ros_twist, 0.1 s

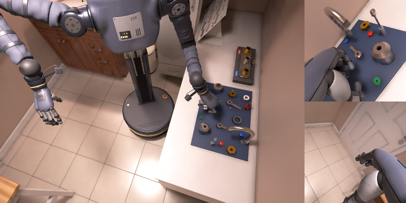R 351 -409 323, 0 0 -100, 100 0 0, 96, tips 15 -12 123, 21 106 124, 4 106 125, -13 107 122, -28 104 102. L 422 321 97, -1 0 -100, -79 -61 0, 18, tips 17 -24 107, 17 -70 108, 6 -44 74, -10 -40 66, -22 -39 60. Base. Camera 800 0 1011, -49 3 -87, 21 97 -8

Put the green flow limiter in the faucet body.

right_twist: {linear: {x: 0.000, y: 0.000, z: 0.000}, angular: {x: 0.00, y: 0.00, z: 0.00}}
right_gripper: {position: 0.096}
right_thumb: {thumb_x: 0.000, thumb_y: 0.000, thumb_z: 0.000}
right_index: {index_x: 0.000, index_y: 0.000, index_z: 0.000}
right_middle: {middle_x: 0.000, middle_y: 0.000, middle_z: 0.000}
right_ring: {ring_x: 0.000, ring_y: 0.000, ring_z: 0.000}
right_little: {little_x: 0.000, little_y: 0.000, little_z: 0.000}
left_twist: {linear: {x: 0.028, y: -0.041, z: -0.144}, angular: {x: 0.00, y: 0.00, z: 0.00}}
left_gripper: {position: 0.018}
left_thumb: {thumb_x: 0.000, thumb_y: 0.000, thumb_z: 0.000}
left_index: {index_x: 0.000, index_y: 0.000, index_z: 0.000}
left_middle: {middle_x: 0.000, middle_y: 0.000, middle_z: 0.000}
left_ring: {ring_x: 0.000, ring_y: 0.000, ring_z: 0.000}
left_little: {little_x: 0.000, little_y: 0.000, little_z: 0.000}
cmd_vel: {linear: {x: 0.000, y: 0.000}, angular: {z: 0.00}}
